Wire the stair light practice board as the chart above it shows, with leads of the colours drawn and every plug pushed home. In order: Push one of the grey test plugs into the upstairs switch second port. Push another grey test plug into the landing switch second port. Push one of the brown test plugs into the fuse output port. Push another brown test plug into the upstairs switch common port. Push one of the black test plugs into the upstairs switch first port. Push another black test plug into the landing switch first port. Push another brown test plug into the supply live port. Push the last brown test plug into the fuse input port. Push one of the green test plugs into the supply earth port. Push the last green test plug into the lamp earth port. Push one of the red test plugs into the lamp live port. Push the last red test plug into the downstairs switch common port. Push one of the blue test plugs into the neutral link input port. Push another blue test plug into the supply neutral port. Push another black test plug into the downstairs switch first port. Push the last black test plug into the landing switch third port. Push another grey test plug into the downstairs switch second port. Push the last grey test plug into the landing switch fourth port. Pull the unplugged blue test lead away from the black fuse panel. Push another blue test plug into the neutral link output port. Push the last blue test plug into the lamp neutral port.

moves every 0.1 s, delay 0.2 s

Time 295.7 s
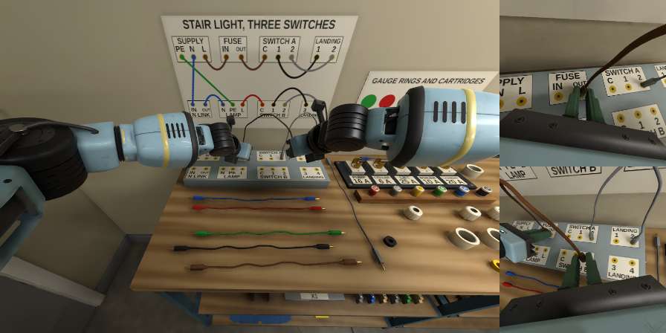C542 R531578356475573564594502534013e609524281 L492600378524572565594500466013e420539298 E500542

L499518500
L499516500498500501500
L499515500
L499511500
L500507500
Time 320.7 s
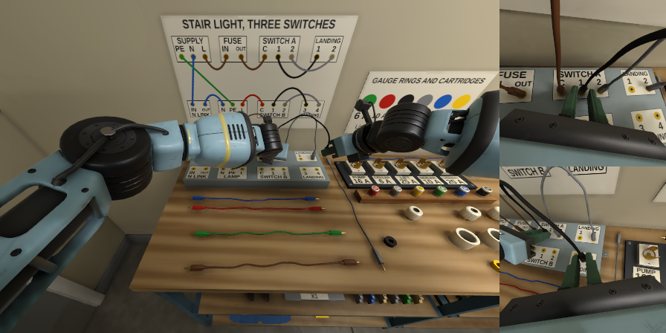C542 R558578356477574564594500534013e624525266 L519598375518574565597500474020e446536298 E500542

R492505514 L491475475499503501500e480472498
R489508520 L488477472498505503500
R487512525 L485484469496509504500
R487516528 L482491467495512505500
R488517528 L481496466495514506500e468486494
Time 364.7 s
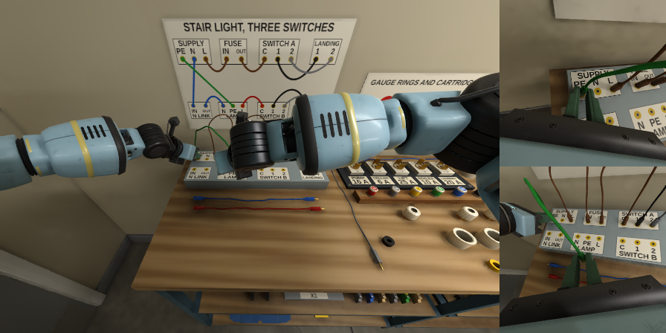C542 R486580342477574563594500534013e574524296 L448601379524572565594500466013e389539286 E500542

hold
hold
L500511500
L500507500e503498502
L500503500e504496503
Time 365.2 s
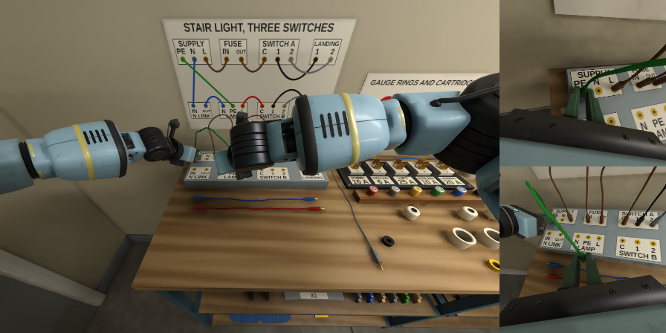C542 R486580342477574563594501534013e574524296 L448602379524571566594500466013e388540285 E500542

L500500500e503495502
L500499500
hold
hold
hold
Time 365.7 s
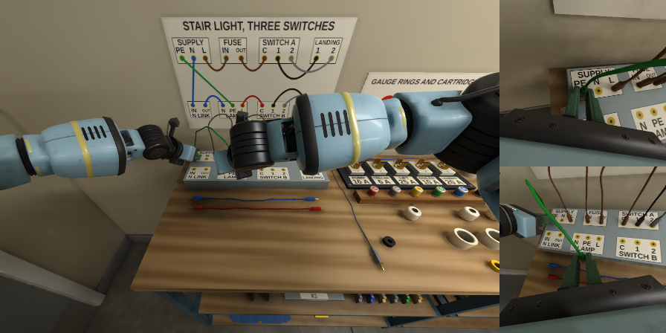C542 R486579341477574563594501534013e574523295 L448602378523573564594500466013e389538285 E500542

L500499500500500500510
L500499500500500500507
hold
hold
L500500500
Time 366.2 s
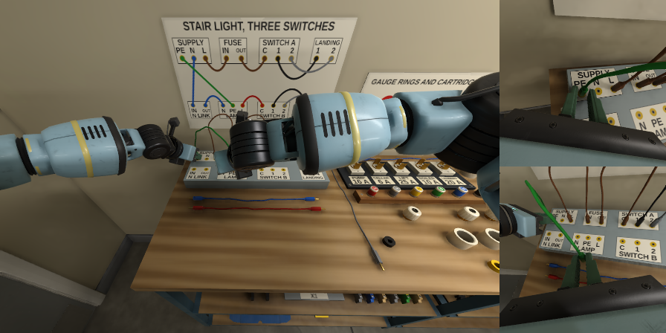C542 R486579342477574563594501534013e574523295 L448601379524573564594500466020e389538285 E500542

L499498498
L498494495
L497488490
L495483485500500500504
R500502504e499498500 L494477481499501501500
R500504510 L493473478499502502500
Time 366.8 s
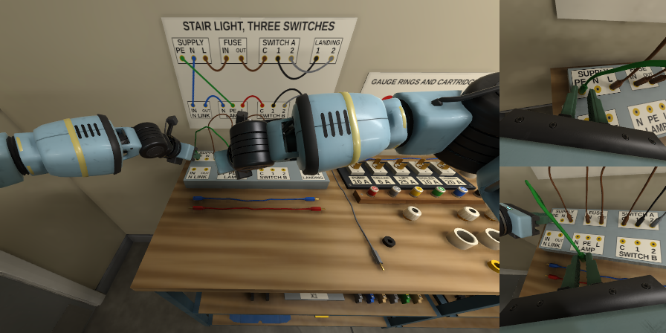C542 R486579341477574563594501534013e574523295 L447598375523573564594500466021e385536282 E500542

R500508518 L494475477498505502500
R500513523 L494483477497509504500
R499515528 L496490479496512506500
R497516530e489514504 L497495481494514507500
R495518527e488512503 L498498482494516507500
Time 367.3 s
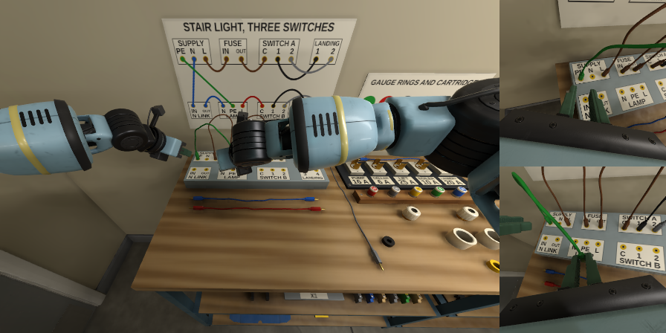C542 R486584350477574563594501534013e571528297 L443586364526576560590504457024e377530274 E500542

R495516522 L498500482494517508500
R495514516 L497501481494516508500
R496510512 L497499481494516508500e498495496
R497508507 L497499481494516508500e498494496
R499504503 L498499482495516508500e500496499
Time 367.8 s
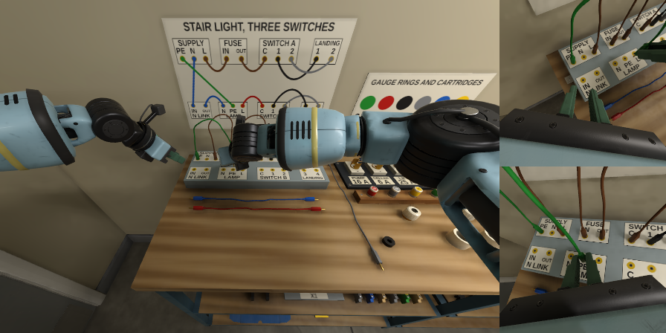C542 R484592362477574563594500534013e565534298 L442585354529586543573509432024e375527272 E500542

L498499485496513506500e500497499
L498501489496509504500
L499502494497505503500
L500499499
R500500500 L500500500500500500500
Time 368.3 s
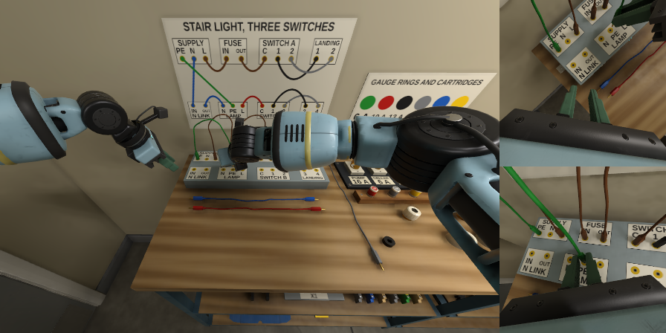C542 R484594363477574563594501534013e565535298 L440585346527592529554510416024e375526271 E500542

hold
hold
R499502500
R499504500
R499506500
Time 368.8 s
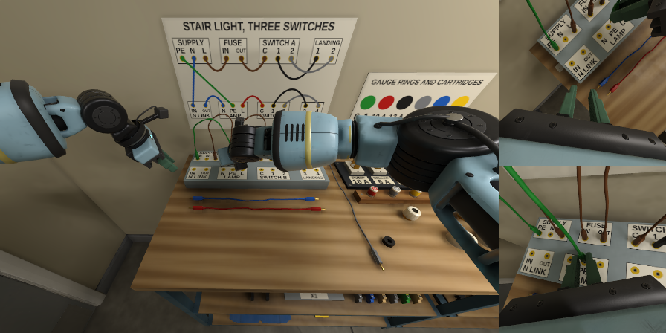C542 R484593364477574563594501534013e564535298 L440585346527592529553510416024e375526271 E500542

R499506500
R500506500
R500505501
R500505501
R500505500
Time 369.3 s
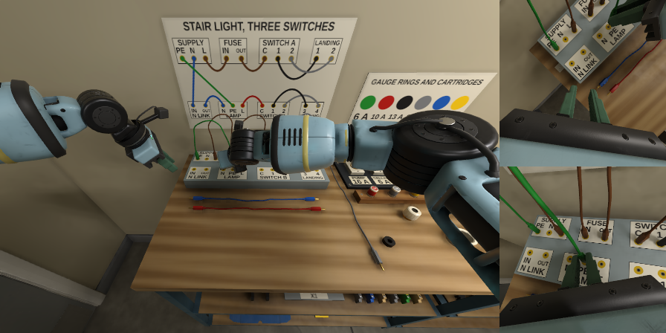C542 R483596364477574563594500534013e564537298 L440585346527592529553510416024e375526271 E500542

hold
hold
hold
R500507501
R500513500
R500516500
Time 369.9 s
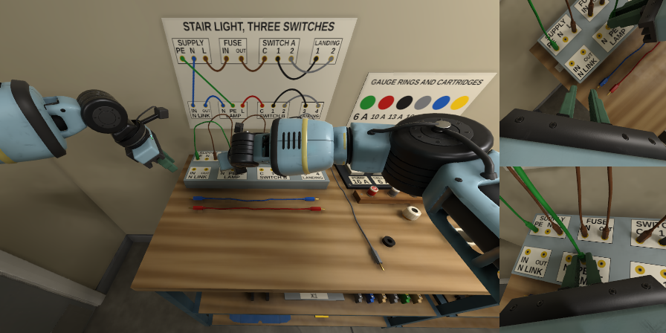C542 R483598364477574563594500534013e564538299 L440585346527592529553510416024e375526272 E500542

R500516500e498505500
R500518501
R500519501
R500519501
R500515501
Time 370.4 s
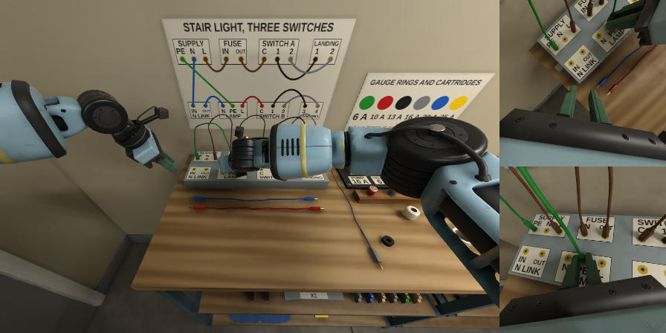C542 R483600364476572565594500534013e563539299 L440585346527592529553511416024e375526272 E500542

R500511501
R500507501
R500503501
R500499501
hold
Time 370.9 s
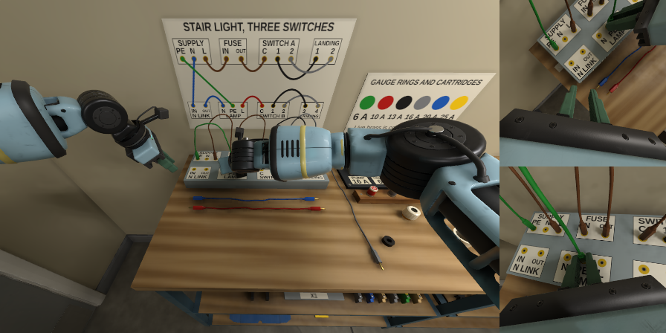C542 R483600364476573565594500534013e564539299 L440585346527592529553510416024e375526272 E500542

hold
R500499501500500501510
R500499501500500501507
hold
R500500500
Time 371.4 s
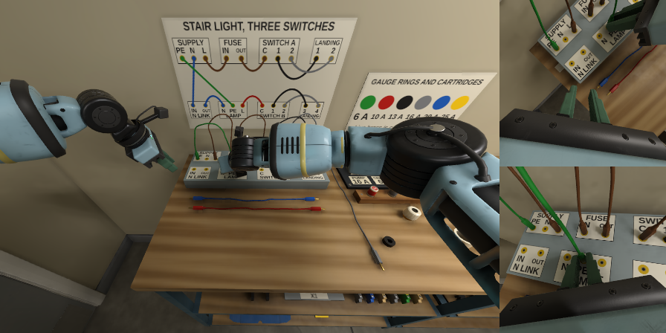C542 R483600364476573564594501534023e564539298 L440585346527592529553510416024e375526271 E500542

hold
R501497498 L502501499500501502500
R502494495 L503502498499502504500
R504488490 L506502496497503507500
R506483486500500500504e510484498 L508503494496503510500
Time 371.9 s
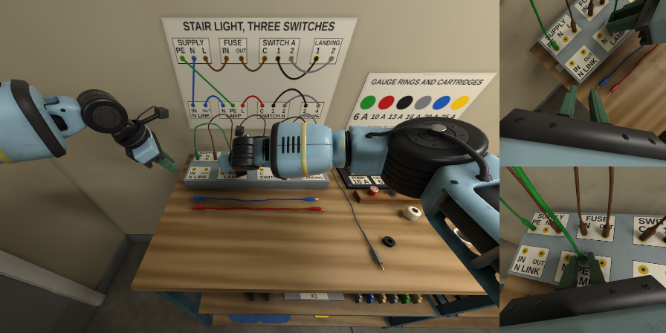C542 R483599363476574563594501534020e565538298 L441585345526592528552511416024e377525272 E500542

R509476482499499499500 L511504493495505513500
R512474479499498498500 L512505491495506515500
R516478479498495497500 L513506491494506516500
R521483482497492496500 L513505491494506516500
R526491485496488495500 L513505491494506516500
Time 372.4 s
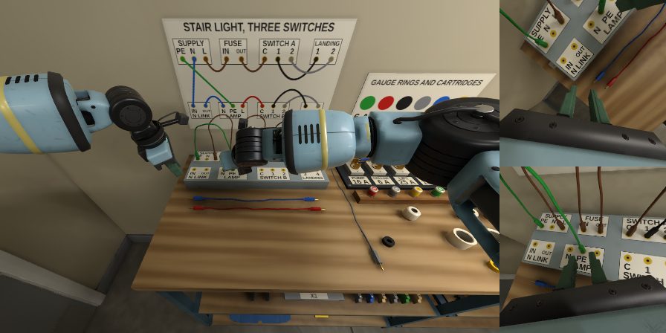C542 R488589354476575562593500536024e574529296 L446587342507598519542515411024e388520281 E500542

R530498486495486493500e532490490 L513504491494506516500e534490516
R532502488494484492500e530491489 L513503491494506516500e536490515
R532503488494484492500 L513503491494506516500e536494514
R532502488495484493500 L513504491494505516500e536495512
R533504488494484492500 L512505491494506516500
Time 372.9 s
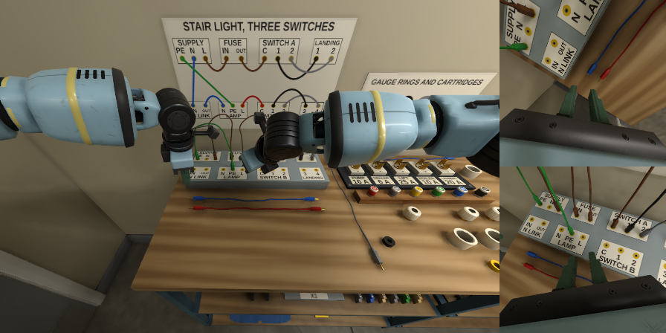C542 R503585346472582549581493558024e590524291 L453589337479597509527515405024e406516289 E500542

R534503489494483492500 L513502492494506515500
R534504488494483492500 L513503492494506516500
R533503488495484492500 L513502492494506516500
R533503488495484491500 L514502492494506516500
R534503488494483491500e516500489 L513503492494506515500
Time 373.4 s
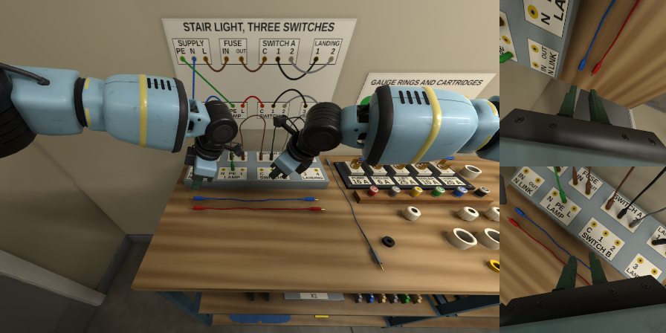C542 R521587340472591532559490580024e604525284 L460591332452587503513510401024e426517294 E500542

R534503488494483492500e515498489 L512505493494506515500
R534502488494484492500 L511510494495505513500
R535502489495484492500 L509515495497504510500
R535503489495484492500 L506520497498502507500
R534503489495484492500 L503520499499501504500e513513501
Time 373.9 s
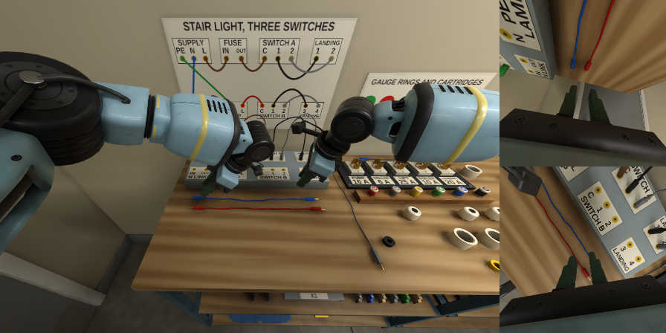C542 R539588333479597514531492595024e612525279 L466594329431572501501502400024e443523296 E500542

R530502490495485493500 L501518499
R526502491495488494500 L500513500
R518501494497491495500 L500507500
R512501496498494497500
hold
